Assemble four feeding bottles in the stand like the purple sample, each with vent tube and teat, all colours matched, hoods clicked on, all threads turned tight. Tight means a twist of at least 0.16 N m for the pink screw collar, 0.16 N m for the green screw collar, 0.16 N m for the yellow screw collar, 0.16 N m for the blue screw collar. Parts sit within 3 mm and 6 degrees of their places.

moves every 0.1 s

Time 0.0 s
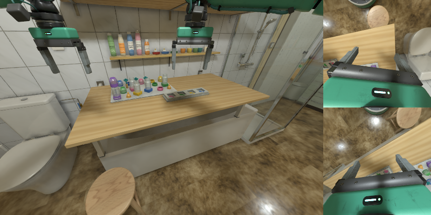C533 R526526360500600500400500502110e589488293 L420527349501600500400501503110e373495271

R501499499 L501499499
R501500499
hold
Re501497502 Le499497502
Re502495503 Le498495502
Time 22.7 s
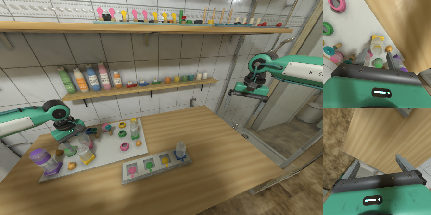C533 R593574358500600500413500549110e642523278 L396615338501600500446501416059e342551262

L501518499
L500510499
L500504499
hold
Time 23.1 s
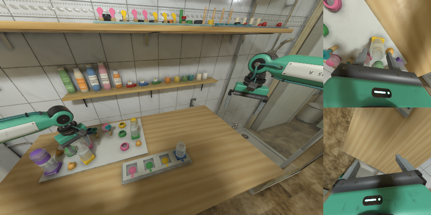C533 R593574358500600500413500549110e642523278 L396622338501600500446500416059e342552263

hold
L500499499500500500471
hold
hold
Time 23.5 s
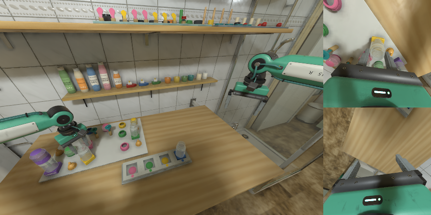C533 R593574358500600500413500549110e642523278 L396623338501600500446500416041e342552263

hold
L501498498
L503491498500501500500
L507484499500502500500
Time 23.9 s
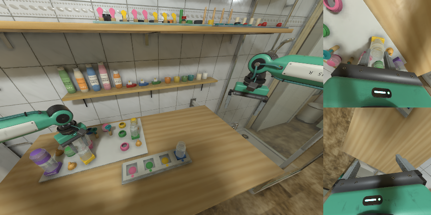C533 R593574358500600500413500549110e642523278 L397620338501600500445500416041e343552263

L520484499500504500500
L534488498500506500500e509485521
L545492498500508500500
L551494498500510500500
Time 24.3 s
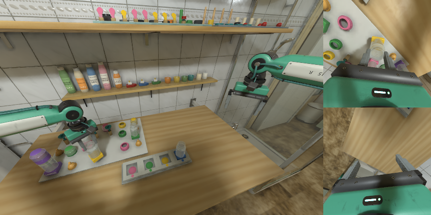C533 R593574358500600500413500549110e642523278 L413616337501600499437500422041e346546271

L553496497501510500500
L554496496501510499500e524484538
L553496497501510499500e528483539
L553496497501510499500e531485539
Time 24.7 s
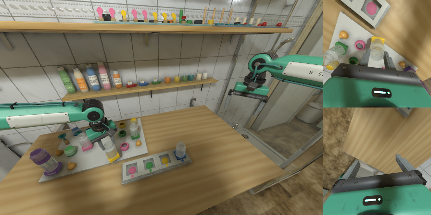C533 R593574358500600500413500549110e642523278 L437615336501600500426501433041e356540288

L553496497501509499500
L553496498501509499500
L553496498502510499500
L553496497502510499500e542491534
